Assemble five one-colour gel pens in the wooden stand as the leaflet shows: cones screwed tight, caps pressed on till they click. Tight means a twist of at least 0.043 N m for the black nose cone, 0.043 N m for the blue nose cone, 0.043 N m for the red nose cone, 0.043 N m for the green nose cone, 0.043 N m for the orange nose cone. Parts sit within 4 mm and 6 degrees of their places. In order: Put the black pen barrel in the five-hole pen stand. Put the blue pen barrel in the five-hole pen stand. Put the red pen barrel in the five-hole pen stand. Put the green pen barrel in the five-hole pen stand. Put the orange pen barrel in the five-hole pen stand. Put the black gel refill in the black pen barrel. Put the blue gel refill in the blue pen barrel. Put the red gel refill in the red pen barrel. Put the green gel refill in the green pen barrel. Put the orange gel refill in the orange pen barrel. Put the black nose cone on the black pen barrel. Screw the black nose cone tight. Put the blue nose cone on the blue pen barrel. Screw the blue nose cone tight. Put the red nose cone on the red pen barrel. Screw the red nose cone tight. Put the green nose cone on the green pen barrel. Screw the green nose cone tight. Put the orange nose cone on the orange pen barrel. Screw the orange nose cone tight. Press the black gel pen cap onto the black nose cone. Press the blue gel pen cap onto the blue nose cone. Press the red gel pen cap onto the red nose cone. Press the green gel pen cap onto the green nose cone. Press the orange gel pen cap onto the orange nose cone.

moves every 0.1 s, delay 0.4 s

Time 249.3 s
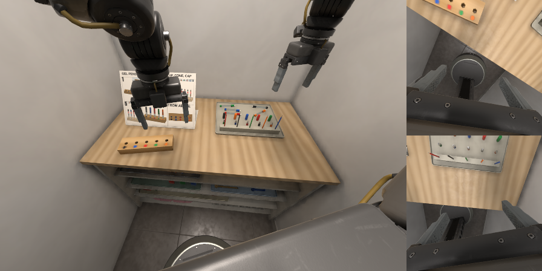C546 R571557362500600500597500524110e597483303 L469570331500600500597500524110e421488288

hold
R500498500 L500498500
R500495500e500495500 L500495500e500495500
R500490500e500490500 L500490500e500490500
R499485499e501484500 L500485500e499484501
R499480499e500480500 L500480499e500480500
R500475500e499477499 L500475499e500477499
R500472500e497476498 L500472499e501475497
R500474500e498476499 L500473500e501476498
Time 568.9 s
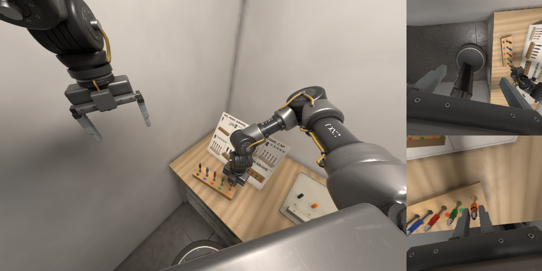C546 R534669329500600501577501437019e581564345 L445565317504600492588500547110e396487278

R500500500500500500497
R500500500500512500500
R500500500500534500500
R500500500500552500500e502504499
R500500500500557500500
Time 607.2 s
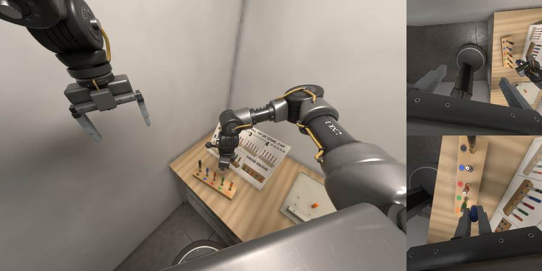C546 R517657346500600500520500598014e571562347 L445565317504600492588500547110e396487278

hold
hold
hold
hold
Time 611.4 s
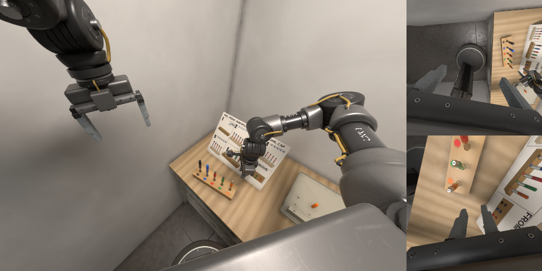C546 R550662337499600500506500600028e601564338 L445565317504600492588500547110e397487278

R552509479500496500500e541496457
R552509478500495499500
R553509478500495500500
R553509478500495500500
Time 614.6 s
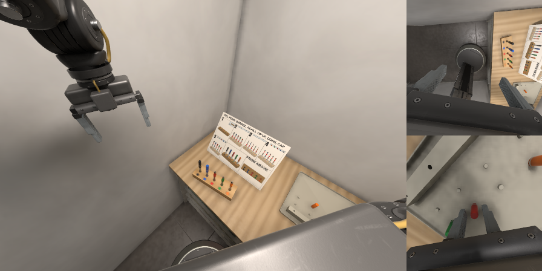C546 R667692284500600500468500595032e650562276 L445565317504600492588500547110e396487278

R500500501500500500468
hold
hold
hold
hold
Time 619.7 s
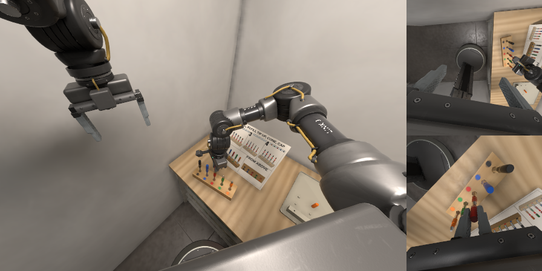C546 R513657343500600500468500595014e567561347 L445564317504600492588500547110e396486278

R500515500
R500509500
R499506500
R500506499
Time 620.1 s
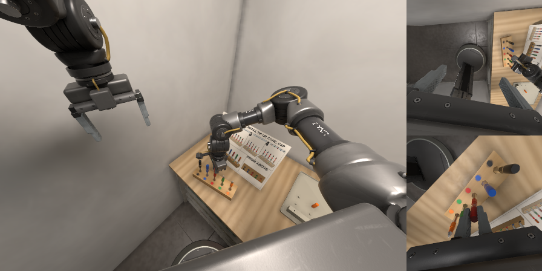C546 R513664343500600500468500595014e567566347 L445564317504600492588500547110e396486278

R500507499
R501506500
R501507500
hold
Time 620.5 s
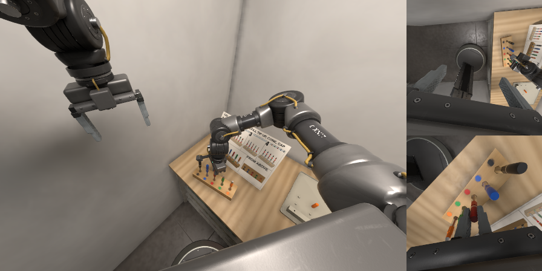C546 R513667343500600500468500595014e566568347 L445564317504600492588500547110e397486278

hold
R501503500
R501500500499500500515
R501500500499500500514
hold
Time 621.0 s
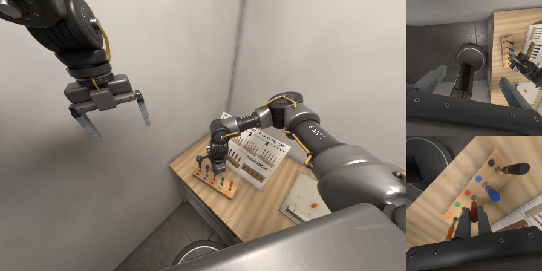C546 R513667343500600500468500595014e566569347 L445564317504600492588500547110e396487278

hold
hold
hold
hold
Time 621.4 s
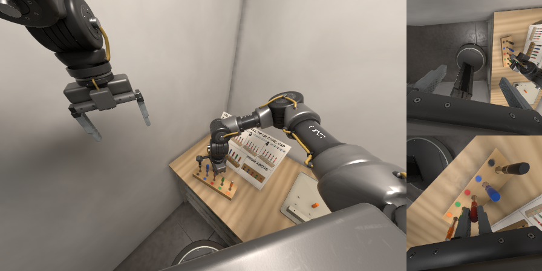C546 R513667343500600499468500595028e566569346 L445564317504600492588500547110e396486278

R500500501
hold
hold
hold
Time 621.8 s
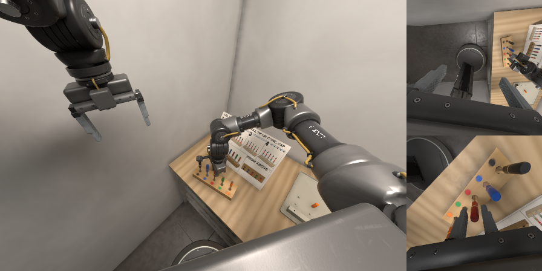C546 R513667343500600499468501595028e567569347 L445564317504600492588500547110e397486278

hold
R500486500
R502473499
R512467496
R526469492500500500500e529477498
R540475488e540477495
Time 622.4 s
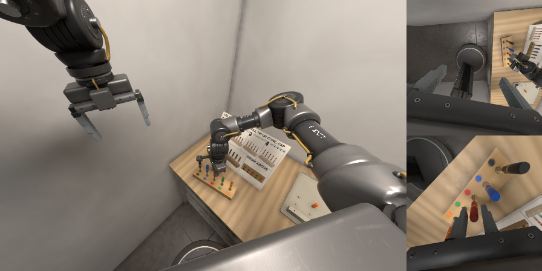C546 R513667343500600499468501595028e567568347 L445564317504600492588500547110e397486278

R549480485e549482490
R554486482e554489486 Le500501499
R554488482500500500504e553491482
R555493480
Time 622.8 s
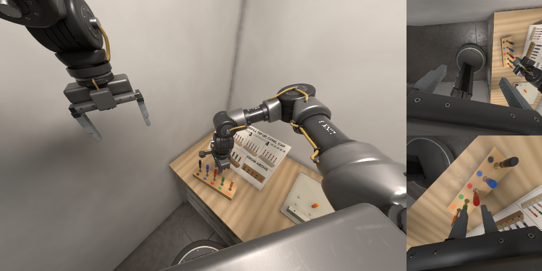C546 R520655341500600500468500595028e578559346 L445565317504600492588500547110e397487278

R553493480
R554496479499500499497
R555498478
R555499479500500500500
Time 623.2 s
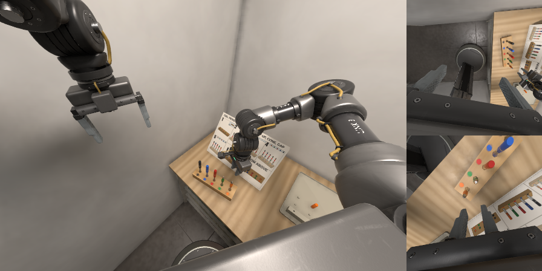C546 R542649334499600500468500595032e599555339 L445565317504600492588500547110e396487278

R553501478
R554502477
R554503477
R553505477
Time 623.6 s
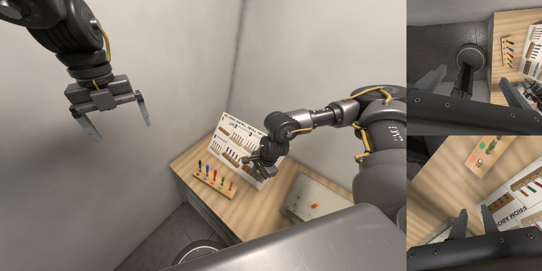C546 R564647325500600500468500595029e622555324 L445565317504600492588500547110e396487278

R552506477500500499505
R553507476
R551507477
R552508476
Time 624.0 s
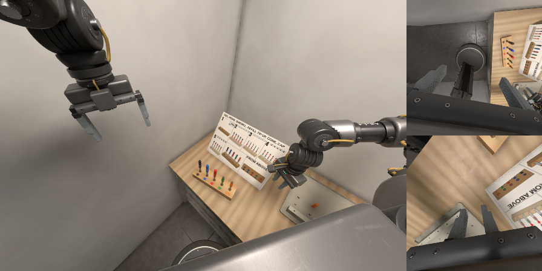C546 R585648316499600500468500595029e642557299 L445565317504600492588500547110e396487278

R552509476e512503432
R552510476e506506437
R551511475
R550512475500500500503
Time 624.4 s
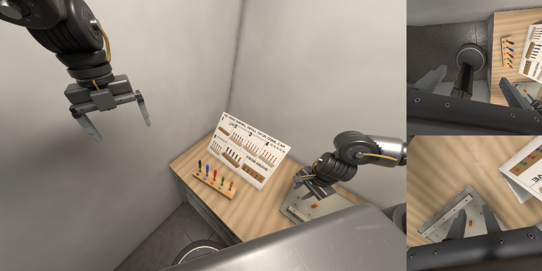C546 R607651307500600500468500595034e652557271 L445565317504600492588500547110e396487278

R551513476
R550514476e496501466
R550515476500500499495e496502471
R550517476e496504478
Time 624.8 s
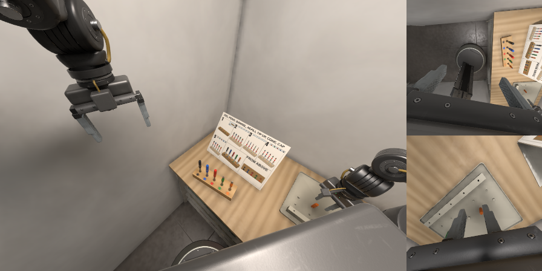C546 R628656297499600500468500595034e653559247 L445565317504600492588500547110e396487278

R549518476
R548520477
R548522476
R546526478
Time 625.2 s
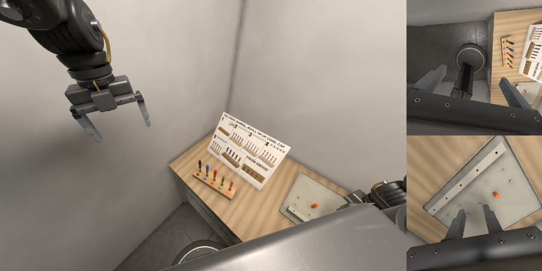C546 R648662287499600500468500595032e652559236 L445565317504600492588500547110e396487278

R542529480e500517508
R530529487
R518527492
R509517496
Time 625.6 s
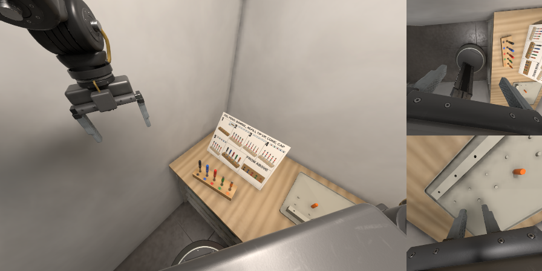C546 R668671277499600500468500595032e652561235 L445565317504600492588500547110e396487278

hold
hold
hold
hold
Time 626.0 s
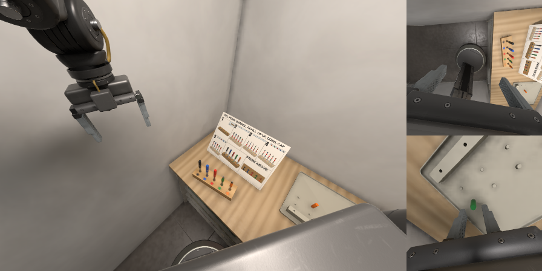C546 R679682272499600500468500595032e651568239 L445565317504600492588500547110e396487278

R500509500e495517493
R500518501e490535489
R499523501e488543491
R499522500e488538496
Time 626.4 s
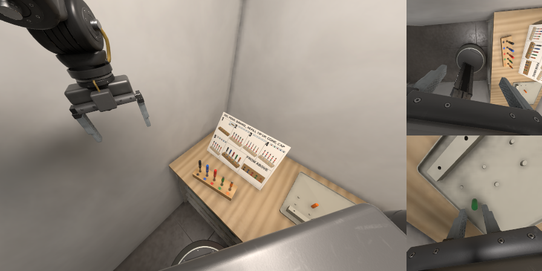C546 R680683272500600500468500595032e652568239 L445565317504600492588500547110e396487278

R499516500e491527499
R499510500e494516500
hold
hold
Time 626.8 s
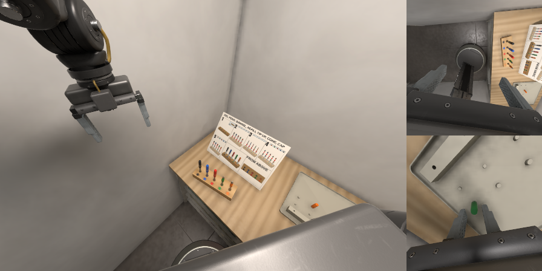C546 R679688272500600500468500595032e648579236 L445565317504600492588500547110e396487278

hold
R500500500500500500468
hold
hold
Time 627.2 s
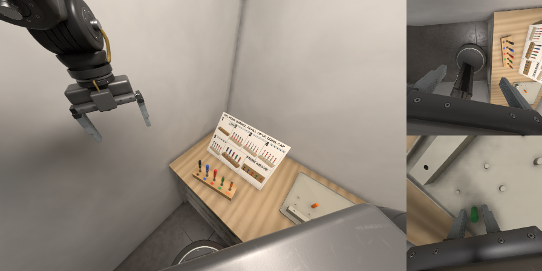C546 R679693272500600500468500595032e646587236 L445565317504600492588500547110e396487278

hold
hold
hold
hold
hold
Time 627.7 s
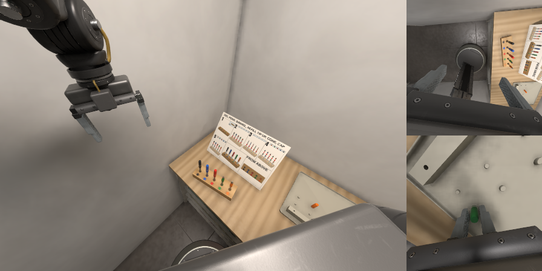C546 R679693272500600500468500595015e646587236 L445565317504600492588500547110e396487278

R500493500e499500495
R500486500e498500491
R499483499e498500490
R498482500e497499489
R490475505e498494486
R480469510500500500500e502484486
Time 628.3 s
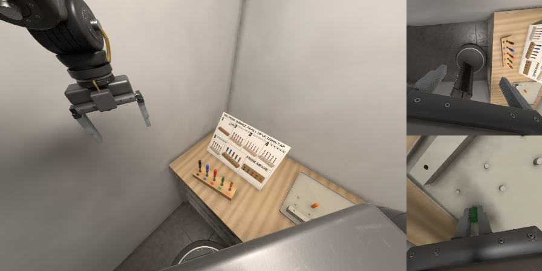C546 R679691272500600500468500595014e645587234 L445565317504600492588500547110e396487278

R468466516e504479488
R460468520e506475494
R454471523e508474502
R452475524e510471510
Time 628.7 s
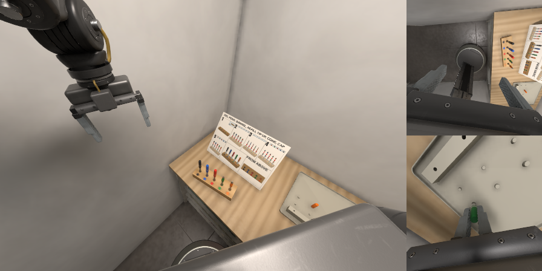C546 R677683273500600500468500595014e645585229 L445565317504600492588500547110e396487278

R451478524e511470517
R450479524e510475522
R449480524e510476530
R448481524e509477537
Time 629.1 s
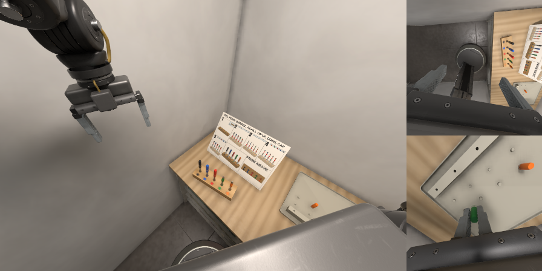C546 R661670281501600500468500595014e648574229 L445565317504600492588500547110e396487278

R447484524e508479543
R447484524e505482549
R448486523e502487553
R447487523
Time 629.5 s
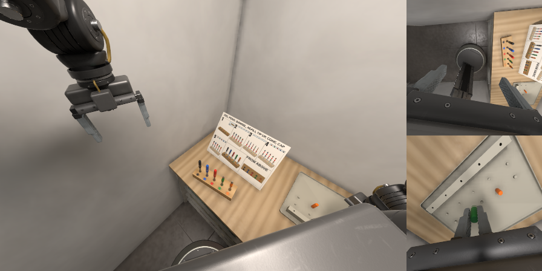C546 R641661291501600500468500595014e652564240 L445565317504600492588500547110e396487278

R447488523
R446488523
R447490522
R447491522
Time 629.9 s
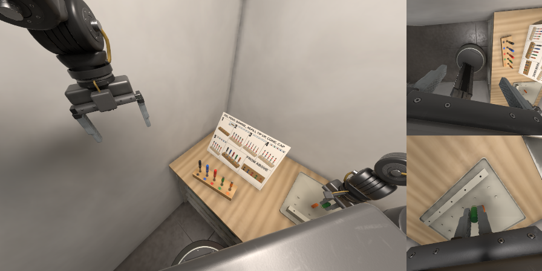C546 R620655300501600500468500595014e653558261 L445565317504600492588500547110e396487278

R447492521
R446493521e461493572
R446494521e455492568
R446495521e451491564
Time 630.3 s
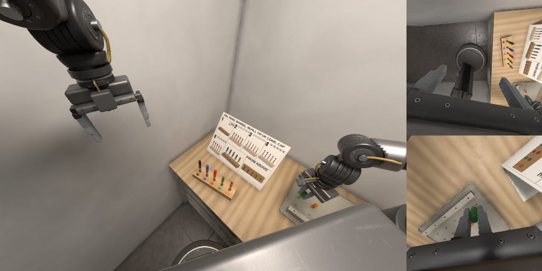C546 R599651310500600500468500595014e647557289 L445565317504600492588500547110e396487278

R445497519
R445498519
R445500519
R445501518
